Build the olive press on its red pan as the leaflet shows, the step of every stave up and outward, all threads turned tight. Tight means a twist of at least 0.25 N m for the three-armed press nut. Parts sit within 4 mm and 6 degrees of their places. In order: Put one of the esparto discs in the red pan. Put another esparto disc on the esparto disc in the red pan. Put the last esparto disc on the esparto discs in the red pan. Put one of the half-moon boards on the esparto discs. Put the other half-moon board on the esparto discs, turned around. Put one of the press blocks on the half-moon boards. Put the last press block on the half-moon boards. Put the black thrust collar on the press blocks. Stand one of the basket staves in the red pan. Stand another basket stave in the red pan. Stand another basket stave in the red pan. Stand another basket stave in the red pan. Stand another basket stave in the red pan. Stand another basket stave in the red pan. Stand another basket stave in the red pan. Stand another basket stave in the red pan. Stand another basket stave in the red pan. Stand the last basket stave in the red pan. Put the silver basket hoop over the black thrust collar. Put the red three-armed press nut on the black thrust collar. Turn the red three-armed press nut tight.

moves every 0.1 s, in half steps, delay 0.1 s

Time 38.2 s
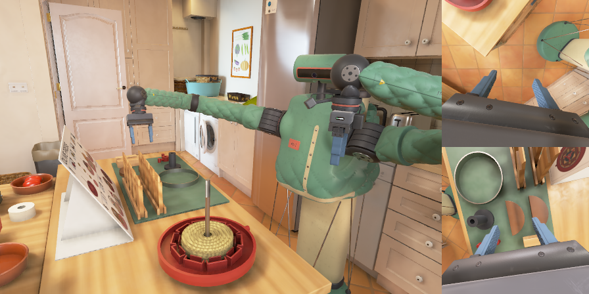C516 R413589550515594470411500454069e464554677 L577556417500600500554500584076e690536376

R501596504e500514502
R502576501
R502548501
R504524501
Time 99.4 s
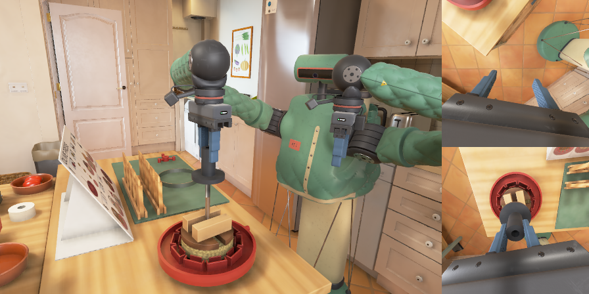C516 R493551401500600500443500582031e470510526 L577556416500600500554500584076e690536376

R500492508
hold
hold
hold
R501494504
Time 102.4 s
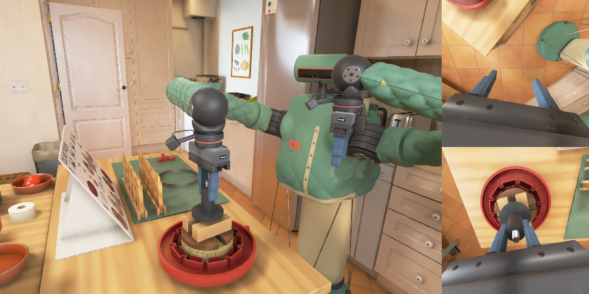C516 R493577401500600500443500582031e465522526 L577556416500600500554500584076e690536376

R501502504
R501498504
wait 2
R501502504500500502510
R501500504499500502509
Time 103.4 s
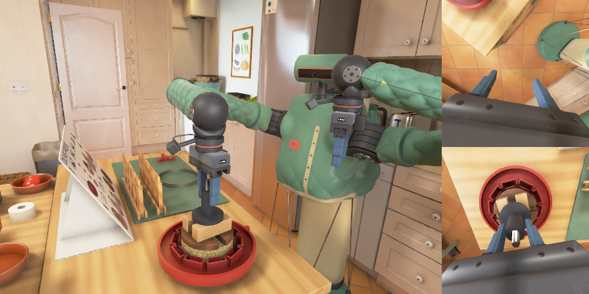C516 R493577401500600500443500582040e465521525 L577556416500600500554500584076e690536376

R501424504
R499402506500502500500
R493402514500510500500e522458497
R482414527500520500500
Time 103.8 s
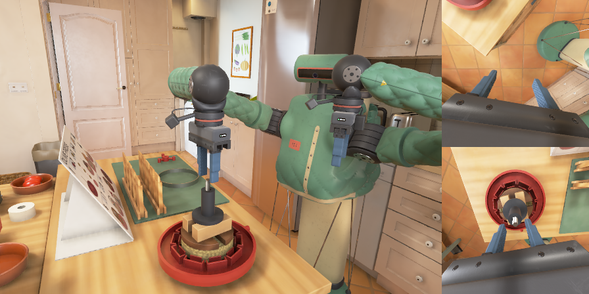C516 R493559402500600500446500584040e468513527 L577556416500600500554500584076e690536376

R464442548500540500500
R448480568500558500500
R434508584500572500500
R426524596500584500500
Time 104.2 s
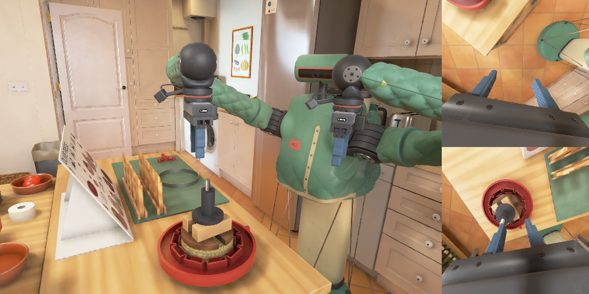C516 R482553415500600500484500599040e462507541 L577556416500600500554500584076e690536376

R427532600500586500500
R429532597500586500500
R427532598500588500500e473500585
R429532597500586500500e478500579
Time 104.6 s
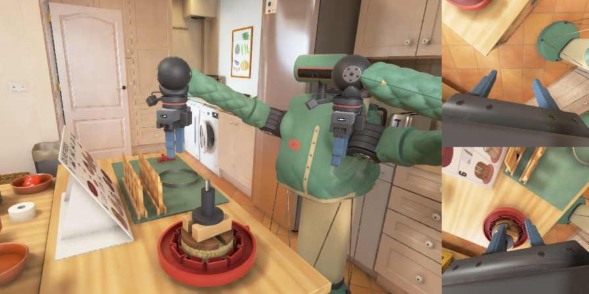C516 R465561436499600500549501587040e454505564 L577556416500600500554500584076e691536376

R431540590500578500500e480506571
R440552578502568500500
R458568557502550500500
R473578535500532500500
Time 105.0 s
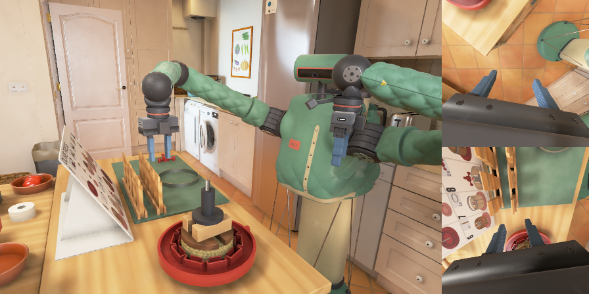C516 R452573453500600500585500552040e450507579 L577556417500600500554500584076e691536376

R486576520500516500500
R497558507500504500500
R501540504
R501516504
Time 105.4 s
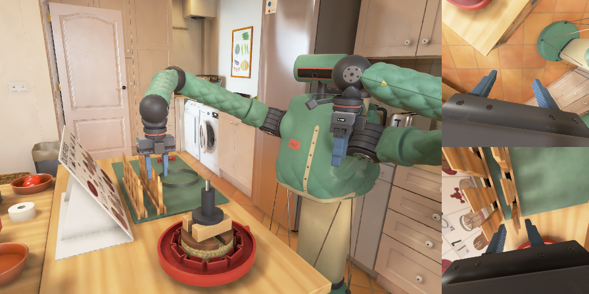C516 R450587455500600501589500545040e448513581 L577556416500600500554500584076e691536376

R501502504
hold
hold
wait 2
R501498504500500500460
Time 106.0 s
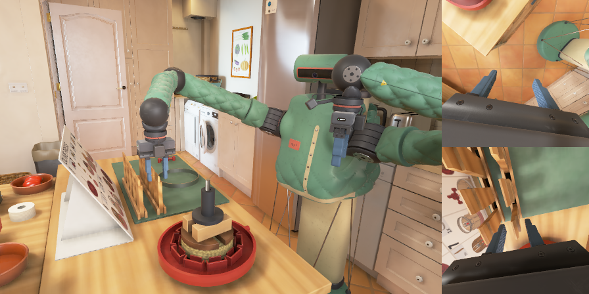C516 R450588455500600501589500546040e447513581 L577556416500600500554500584076e691536376

hold
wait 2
R500496502
hold
hold
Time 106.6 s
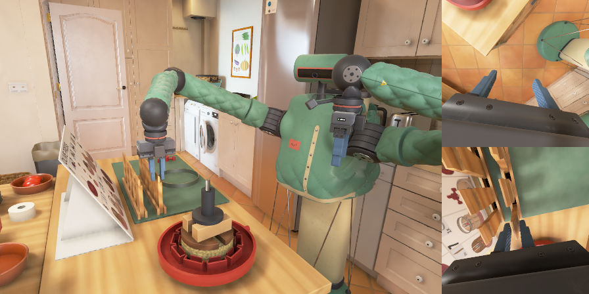C516 R450588455500600501589500546007e447513581 L577556416500600500554500584076e691536376

hold
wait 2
R501488504
R501476504
R500450502
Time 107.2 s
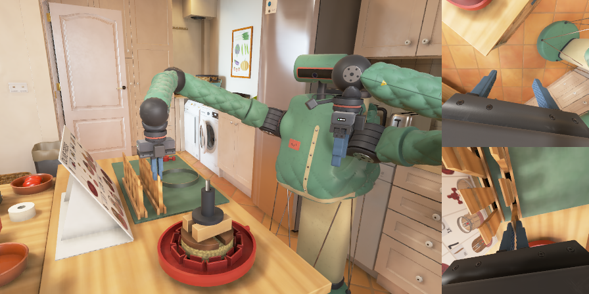C516 R450586455500600501589500546006e448512581 L577556416500600500554500584076e691536376

R500426502500498500500
R505412495500488500500e514472482
R510412483500472500500e515476470
R516434463500448500500e510494448
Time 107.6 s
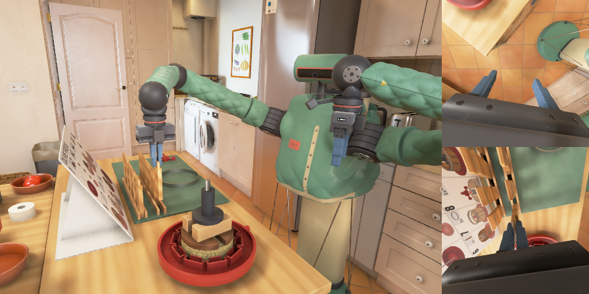C516 R451571454500600501586500552006e451506580 L577556416500600500554500584076e691536376

R523468449502428500500e506514429
R526490436504412499500e505526417
R530502429503400497500e505536406
R534508426501394498500e506542406
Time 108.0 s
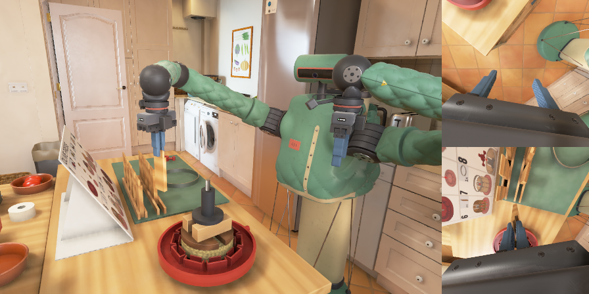C516 R456564441500600503542497591006e452509564 L577556416500600500554500584076e691536376

R534508426501392496500e512542403
R532508429501394496500
R532508427501394496500
R532508427501394496500
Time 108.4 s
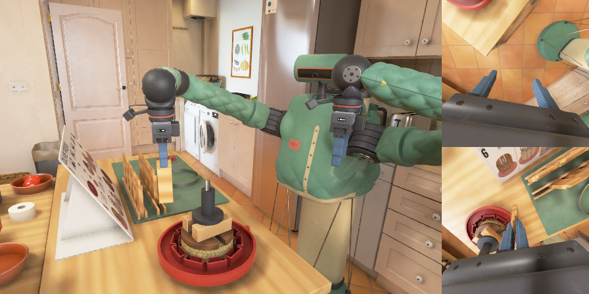C516 R463567424501600505462496592006e455517546 L577556416500600500554500584076e691536376

R534508426501394494500
R533510431503398493500
R530516435501406496500
R523520449501424496500
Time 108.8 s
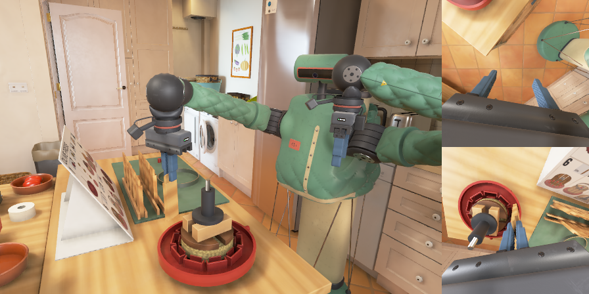C516 R471570407501600508407498538006e462524528 L577556416500600500554500584076e690536376

R516522465501444496500
R508516484500468498500
R505512495
R502504501498496500500
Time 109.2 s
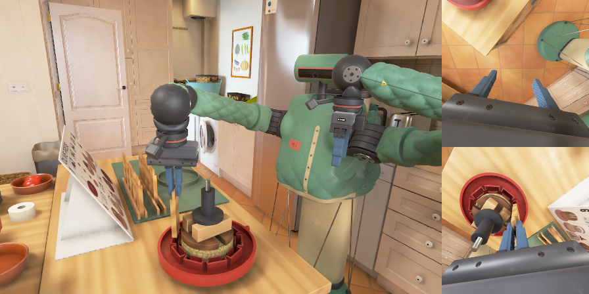C516 R474575400500600509400500503006e464528522 L577556416500600500554500584076e690536376

Re508504484
hold
hold
R501502504502502500500
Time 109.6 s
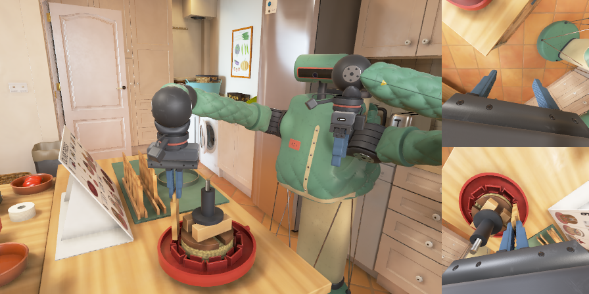C516 R474575400500600508400500501006e464528522 L577556416500600500554500584076e691536376

R501506504
R501508504
R501506504
R501504504
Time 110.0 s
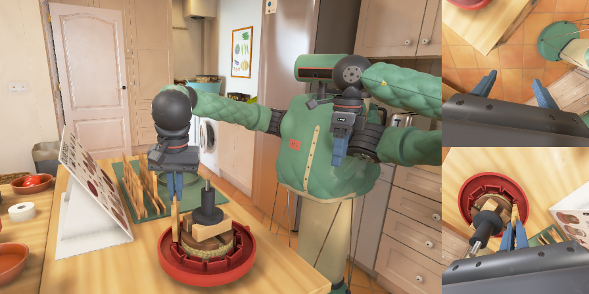C516 R474577400500600509400500502006e464529522 L577556416500600500554500584076e690536376

R500502502
R500504500
R501504498
R500508498498500499500
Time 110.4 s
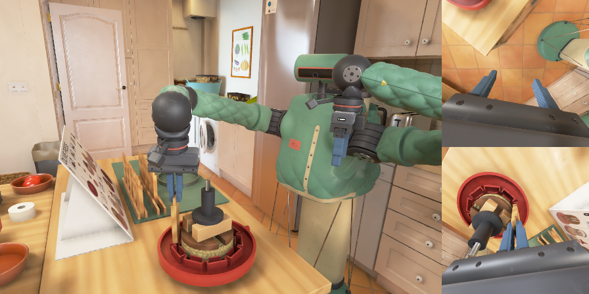C516 R474577399500600510400500502006e465529521 L578556416500600500554500584076e690536376

R499510502496500499500
R500518510492500500500
R500526516489500498500
R498534519489500498500
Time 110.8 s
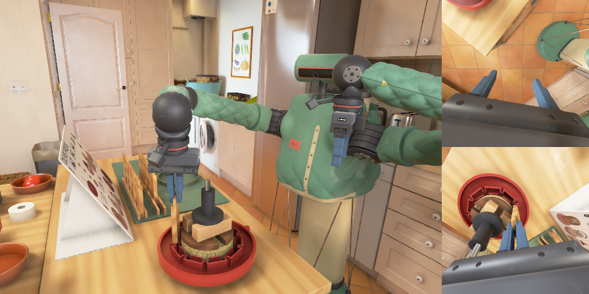C516 R474578400499600506400499502006e462529524 L578556416500600500554500584076e690536376

R498540519491500498500
R501540512
hold
hold
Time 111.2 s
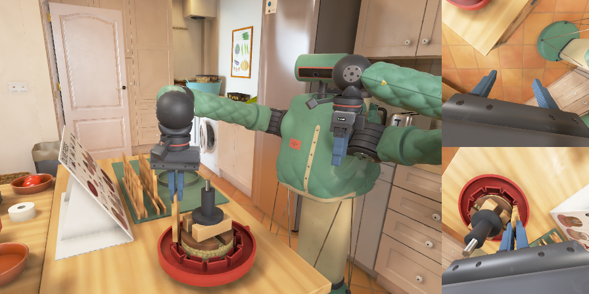C516 R474578402499600499400499502006e460530528 L578556417500600500554500584076e690536376

hold
R499536506
R499530506
R501516506500500498500
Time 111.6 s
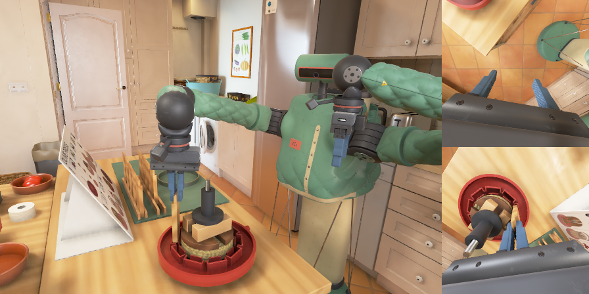C516 R474578401499600500400499502006e460530527 L577556416500600500554500584076e690536376

R501500504
R500492500506500499500
R501484498512500499500
R503482497512500499500
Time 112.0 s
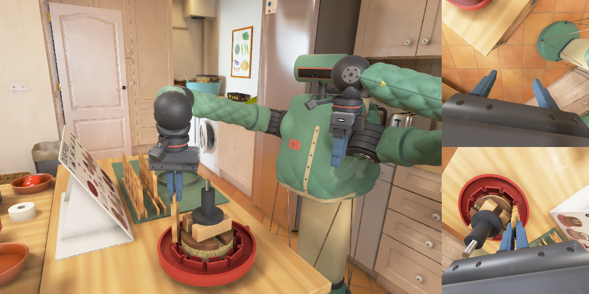C516 R473578401501600503400501502006e462529525 L577556416500600500554500584076e690536376

R504490499508500500500
R500496502504500501500
hold
hold
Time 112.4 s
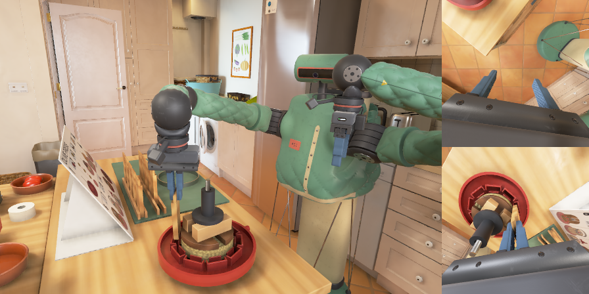C516 R474576400500600509400500502006e464529522 L577556416500600500554500584076e690536376

hold
hold
hold
R501502506496500501500
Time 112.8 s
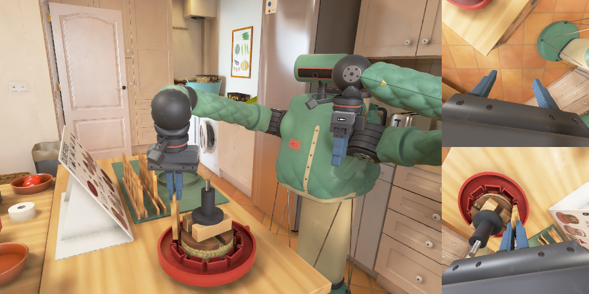C516 R474576400500600509400500502006e464529522 L577556416500600500554500584076e691536376

R501506506494500501500
R501508506496500501500
R501506504
R500506502
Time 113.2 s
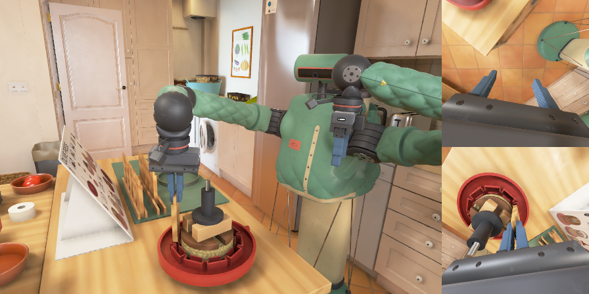C516 R474578400499600506400499502006e463529524 L577556416500600500554500584076e690536376

R500506502
R501506498
R501508496498500499500
R500510498
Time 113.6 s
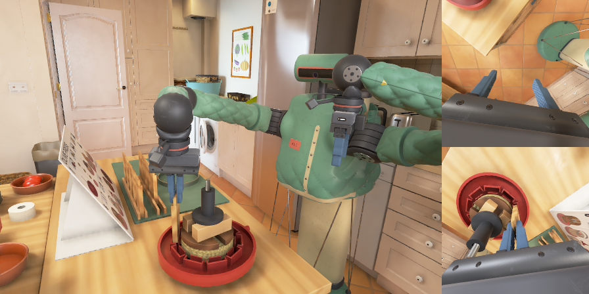C516 R474578400499600508400499502006e464530522 L577556416500600500554500584076e690536376

R500514502494500499500
R502522508490500500500
R501530512485500499500
R499540515487500497500
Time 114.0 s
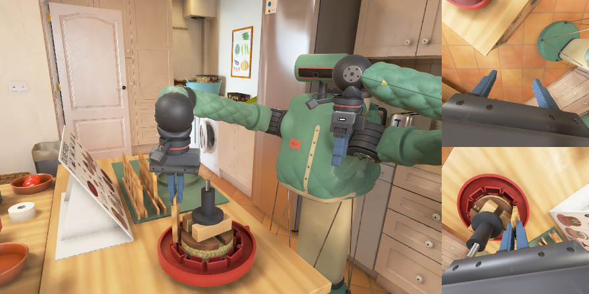C516 R474578400498600502400498502006e461530526 L578556417500600500554500584076e690536376

R499548515489500496500
R500552510
hold
hold
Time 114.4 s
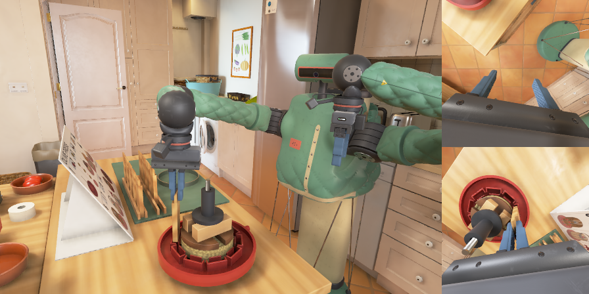C516 R474578402499600496400499502006e459531529 L578556417500600500554500584076e690536376

hold
R501546506
R501538506500500498500
R501522504
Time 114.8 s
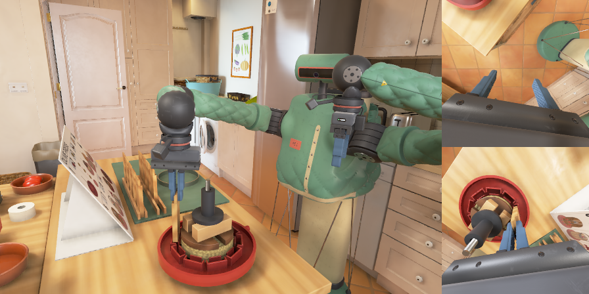C516 R474578402499600497400499502006e459531529 L577556416500600500554500584076e690536376

R501504504502500500500
R502496500506500499500
R503490497510500500500
R504490499510500500500
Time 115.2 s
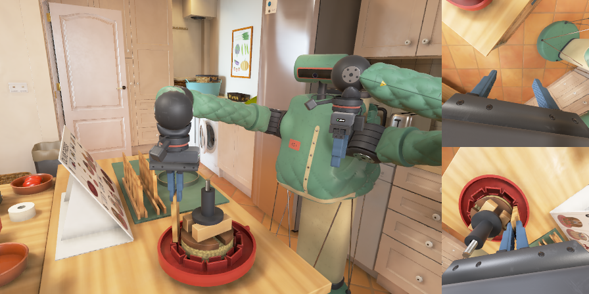C516 R474578400500600502400500502006e461530526 L577556416500600500554500584076e690536376

R502494501508500500500
R500498502
hold
hold
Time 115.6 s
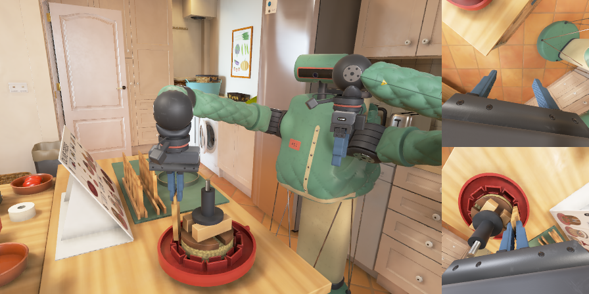C516 R474577400500600506400500502006e463529524 L577556416500600500554500584076e690536376

hold
hold
R500500502
hold
R500502502
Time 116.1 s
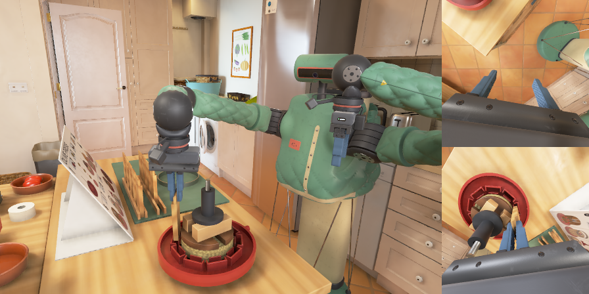C516 R474577400500600506400500502006e463529524 L577556416500600500554500584076e690536376

hold
hold
R499506502496500501500
R499510502492500502500
R499514502492500502500
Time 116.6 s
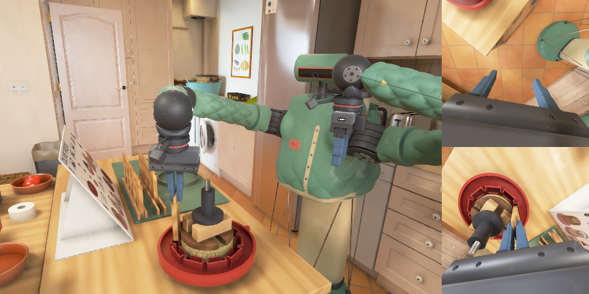C516 R474577400500600504400499502006e462530525 L578556416500600500554500584076e690536376

R498516500
R500510498
R501512496
R501514498496500499500
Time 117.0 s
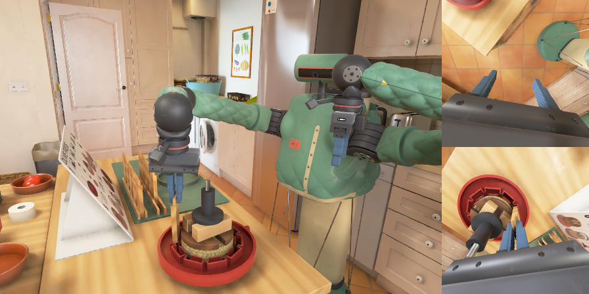C516 R474578399499600504400499502006e463530524 L577556416500600500554500584076e690536376

R500518502494500499500
R500526510489500498500e488518509
R499534515485500499500
R500544516487500499500
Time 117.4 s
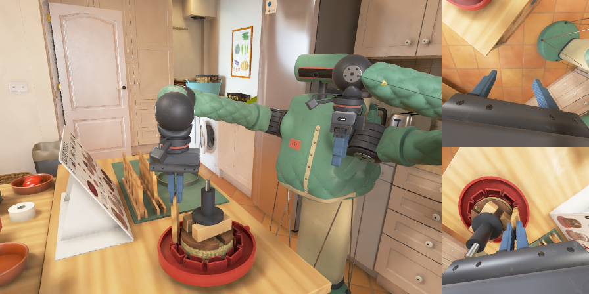C516 R474578400499600497400499502006e460529528 L578556417500600500554500584076e690536376

R501554514491500498500
R500556510
hold
hold
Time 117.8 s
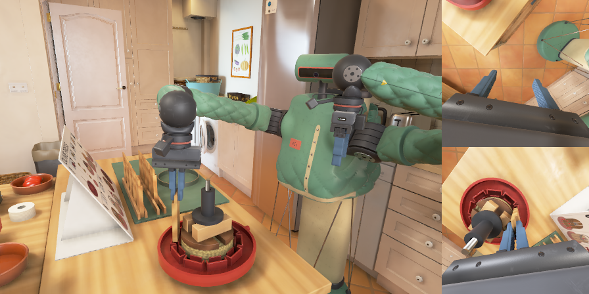C516 R474578402498600492400498502006e458530531 L578556417500600500554500584076e690536376

hold
R499552506
R499542506500500498500
R501526504
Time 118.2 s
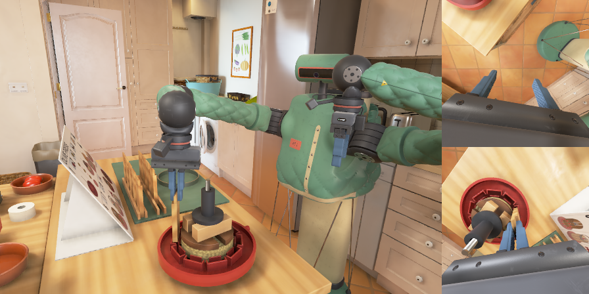C516 R474578401499600493400499502006e458530531 L577556416500600500554500584076e690536376

R500510502502500500500
R502500500506500501500
R501494498508500500500
R502494500510500500500
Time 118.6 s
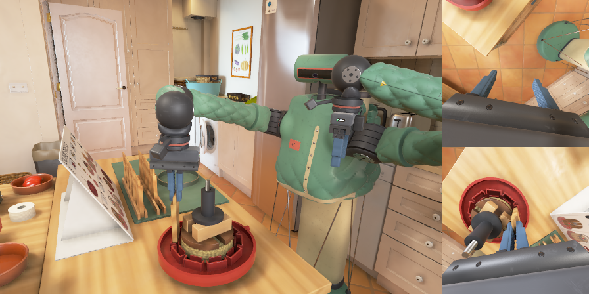C516 R474578400499600498400499502006e460530528 L577556416500600500554500584076e690536376

R502496501508500500500
hold
R503496503502500500500
hold
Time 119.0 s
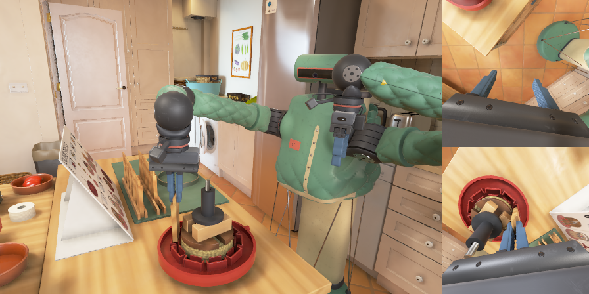C516 R474578400499600502400499502006e462529526 L577556416500600500554500584076e690536376

hold
R501502504496500501500
R503504503492500500500
R501504504492500500500
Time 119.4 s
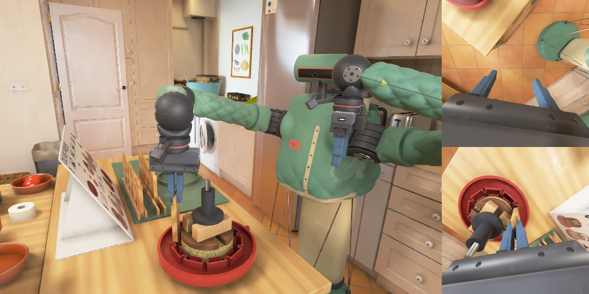C516 R474578400499600500400499502006e461529527 L577556416500600500554500584076e690536376

R500508502
R499510496
R501510494
R501514496
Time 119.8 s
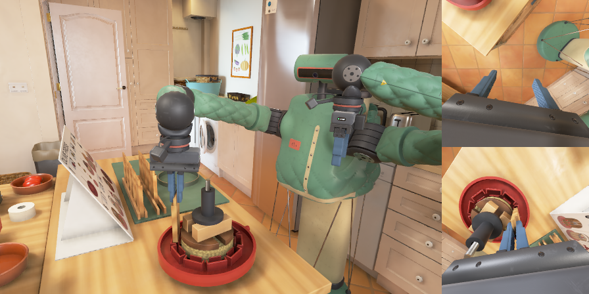C516 R474578400499600500400499502006e461530526 L578556416500600500554500584076e691536376

R500516502494500499500
R500524508489500498500
R501532514487500499500
R500542516487500499500
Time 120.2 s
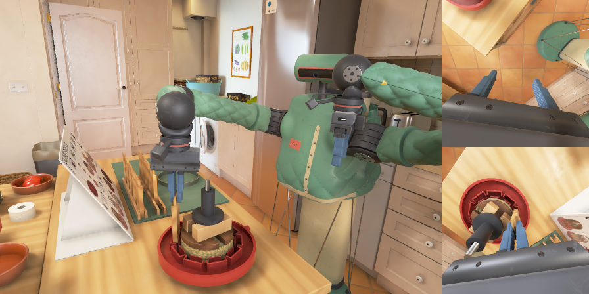C516 R474578400498600493400498502006e459530530 L578556417500600500554500584076e690536376

R501552514491500498500
R500554508
R499556504
R499556504503500497500
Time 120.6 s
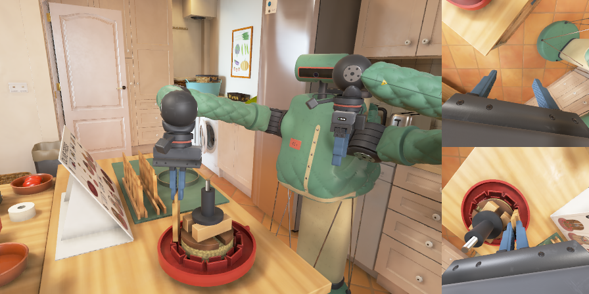C516 R474578402498599488400498502006e457531533 L578556417500600500554500584076e690536376

hold
hold
R499550504
R501542504
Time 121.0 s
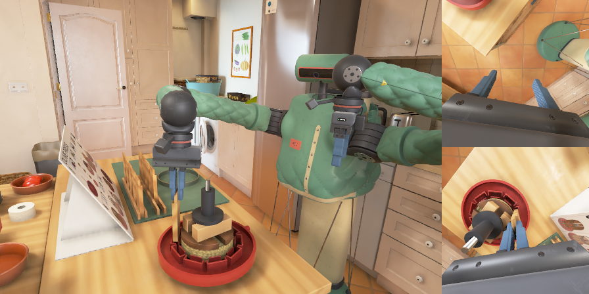C516 R474578402498599488400498502006e457531533 L578556417500600500554500584076e690536376

R501524504502500500500
R502506501
R502498500506500501500
R501494498510500500500
